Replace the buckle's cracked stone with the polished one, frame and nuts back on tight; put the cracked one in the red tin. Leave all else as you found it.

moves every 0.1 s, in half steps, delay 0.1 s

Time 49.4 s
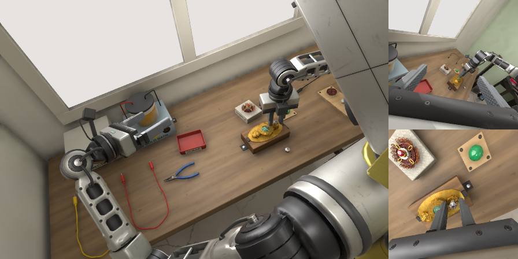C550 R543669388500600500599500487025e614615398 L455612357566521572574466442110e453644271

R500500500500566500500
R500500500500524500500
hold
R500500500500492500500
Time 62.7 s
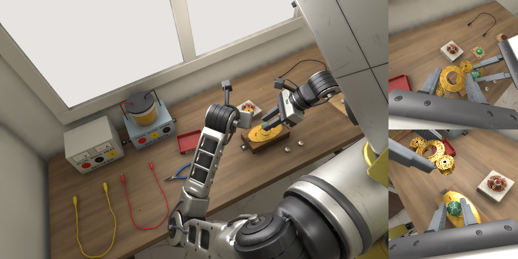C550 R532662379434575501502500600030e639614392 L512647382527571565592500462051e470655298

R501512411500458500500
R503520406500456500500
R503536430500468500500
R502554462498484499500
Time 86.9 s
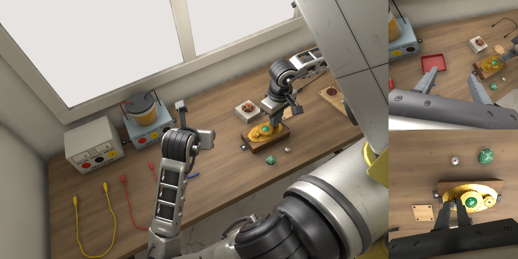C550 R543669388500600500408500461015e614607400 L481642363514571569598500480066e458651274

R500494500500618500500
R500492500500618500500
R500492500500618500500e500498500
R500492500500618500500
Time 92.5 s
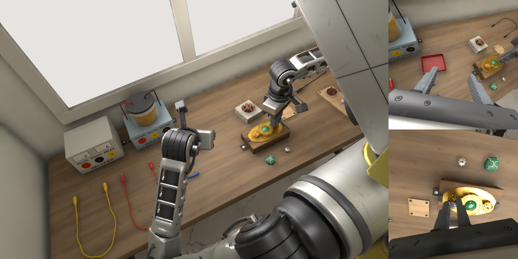C550 R543670388500600500418500442015e614607400 L481642363514571569598500480066e458651274

R500498500500616500500
R500498500500616500500
R500498500500618500500
R500498500500618500500
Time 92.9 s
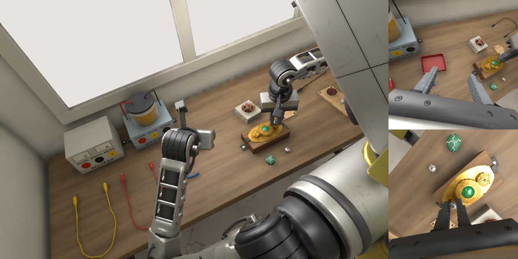C550 R543670388500600500404500527015e614608400 L481642363514571569598500480066e458651273

R500498500500618500500
R500498500500618500500
R500498500500618500500
R500498500500618500500
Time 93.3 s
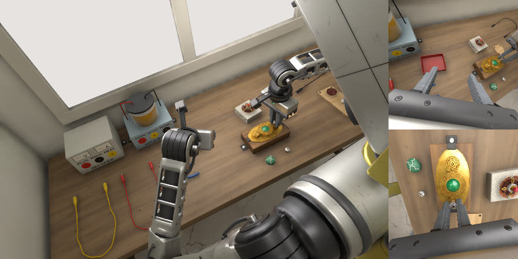C550 R543670388500600500461500592015e614610399 L481642363514571569598500480066e458651273

R500498500500616500500e503502500
R500498500500616500500
R500498500500618500500
R500498500500618500500
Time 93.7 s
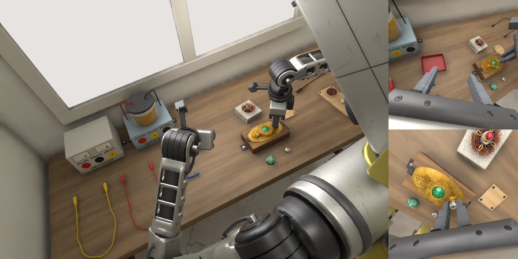C550 R543670388500600500547500588015e614612399 L481642363514571569598500480066e458651273

R500498500500618500500
R500498500500618500500
R500498500500618500500
R500498500500616500500e503502500
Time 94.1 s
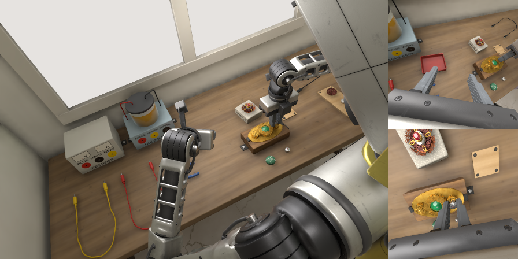C550 R543670388500600500596500528015e614614399 L481642363514571569598500480066e458651273

R500498500500616500500
R500498500500618500500
R500498500500610500500
R500498500500568500500
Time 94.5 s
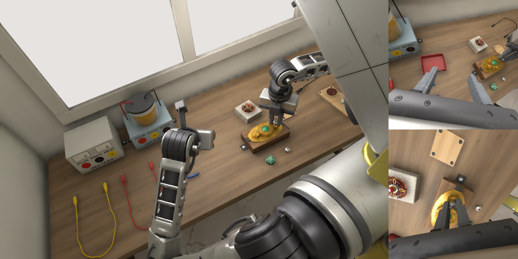C550 R543670388500600500576500435015e615617398 L481642363514571569598500480066e458651273

R500498500500524500500
hold
hold
R500498500500500500510
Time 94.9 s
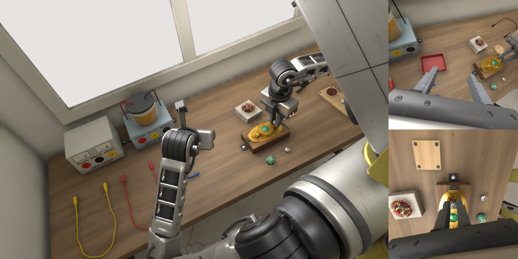C550 R543670388500600500561500421015e615617398 L481642363514571569598500480066e458651273

hold
hold
hold
R502500501500490500500
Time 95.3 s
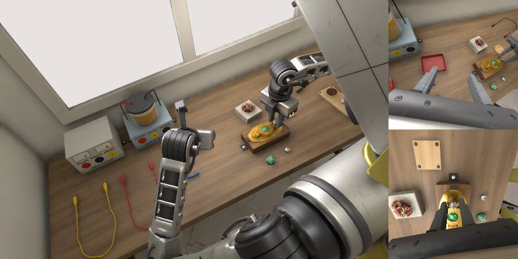C550 R543669388500600500561500421025e615617398 L481642363514571569598500480066e458651273

R500500500500450500500
R500502500500406500500
R500502500500386500500
R500500500500384500500
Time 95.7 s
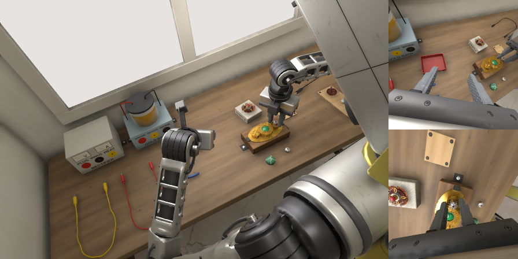C550 R543670388500600500586500449025e615616398 L481642363514571569598500480066e458651273

R500500500500382500500
R500500500500382500500
R500500500500382500500e497486503
R500500500500382500500
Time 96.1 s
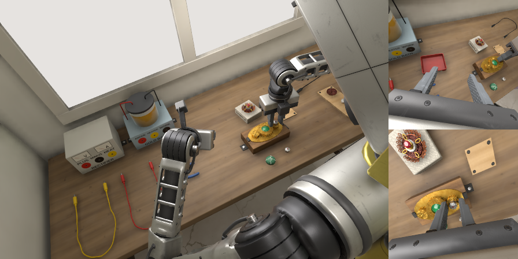C550 R543670388500600500589500545025e614613399 L481642363514571569598500480066e458651273

R500500500502384501500
R500500500500384500500
R500500500500382500500
R500500500500382500500e500482503
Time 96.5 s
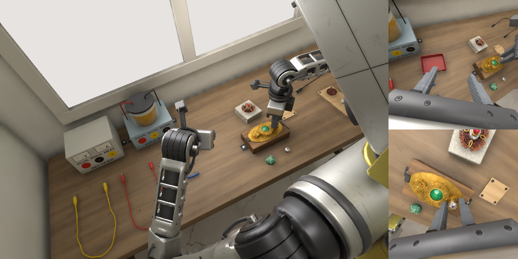C550 R543670388500600500532500595025e614612399 L481642363514571569598500480066e458651274

R500500500500382500500
R500500500500382500500
R500500500500382500500
R500500500500384500500
